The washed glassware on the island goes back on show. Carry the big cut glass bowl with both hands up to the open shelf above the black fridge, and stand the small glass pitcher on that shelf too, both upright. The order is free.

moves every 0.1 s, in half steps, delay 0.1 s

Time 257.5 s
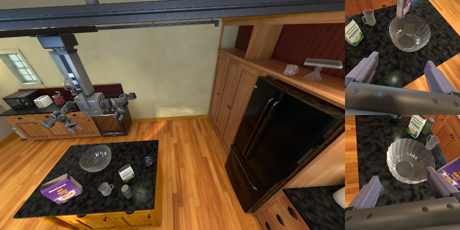C536 R205737511572561467492460409094e093732540 L321717535459567439417500556094e342700648

E395538
E425527
E456516
hold
hold
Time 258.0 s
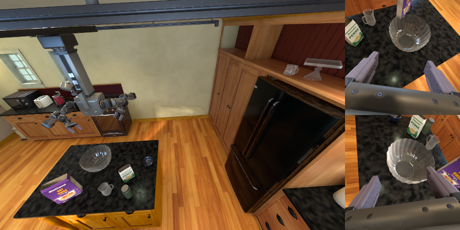C536 R205737511572561467492460409094e093732540 L321717535459567439417500556094e342700648

hold
hold
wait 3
B500498505
B500493513
B500488522
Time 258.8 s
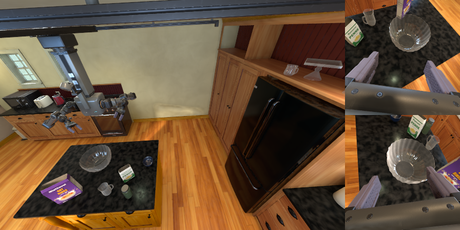C536 R205737511572561468493460408094e093732538 L321717536459567438417500555094e340700650

B500484531
B500480540
B500476548
B501472555
B501469561
